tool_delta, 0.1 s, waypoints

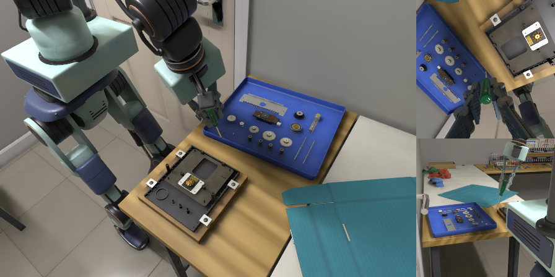R -19 415 427, 17 95 26, -80 29 -53, 16. Base. Camera 585, -5 75 65, 100 6 0

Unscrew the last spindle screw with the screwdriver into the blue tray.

R507539475488510564484 B500501500
